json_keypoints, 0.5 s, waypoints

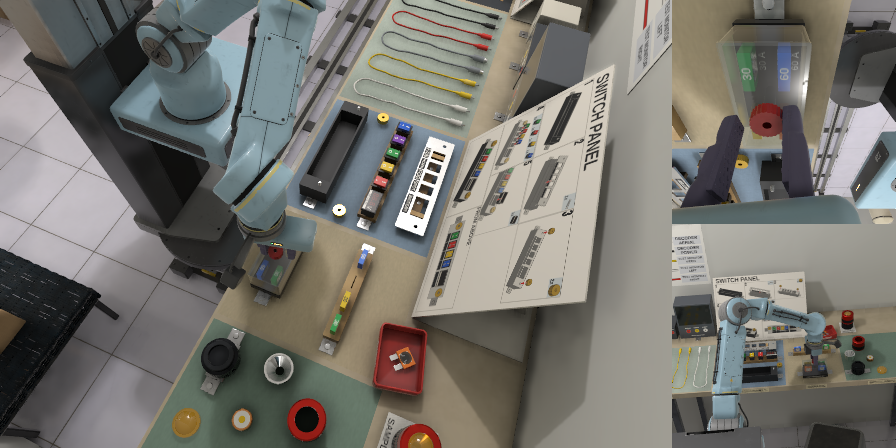R 430 -338 75, 0 0 -100, -98 -21 0, 33. Camera 619 -590 715, -14 46 -88, 93 37 4
{"arm": {"points": [430.0, -338.5, 194.5, 456.1, -332.9, 74.5, 404.0, -344.1, 74.5]}}

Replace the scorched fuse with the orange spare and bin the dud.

{"arm": {"points": [431.6, -348.0, 193.5, 450.2, -329.1, 73.5, 412.8, -366.9, 73.5]}}
